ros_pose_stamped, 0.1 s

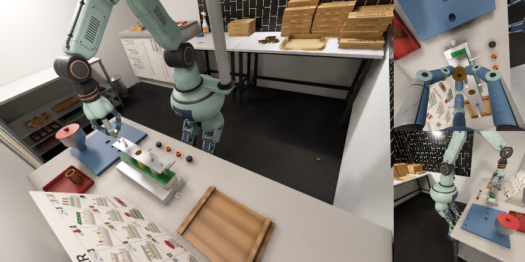R 450 31 1004, 0 -1 -100, -63 78 -1, 23, tips 0 -19 146, 17 10 146, -17 9 146. Base. Camera 633 653 1397, -54 -53 -65, -58 79 -17
pose: {position: {x: 0.4504, y: 0.0310, z: 1.0036}, orientation: {x: 0.334, y: -0.943, z: 0.005, w: 0.003}}
gripper: {position: 0.0226}
thumb: {thumb_x: 0.0000, thumb_y: -0.0191, thumb_z: 0.1462}
index: {index_x: 0.0170, index_y: 0.0101, index_z: 0.1458}
middle: {middle_x: -0.0166, middle_y: 0.0093, middle_z: 0.1463}
base: {forward: 0.0000, left: 0.0000, turn_left: 0.000}

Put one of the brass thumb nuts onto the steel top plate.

pose: {position: {x: 0.4501, y: 0.0307, z: 1.0041}, orientation: {x: 0.334, y: -0.943, z: 0.005, w: 0.002}}
gripper: {position: 0.0081}
thumb: {thumb_x: 0.0000, thumb_y: -0.0037, thumb_z: 0.1387}
index: {index_x: 0.0000, index_y: -0.0019, index_z: 0.1358}
middle: {middle_x: 0.0023, middle_y: -0.0027, middle_z: 0.1349}
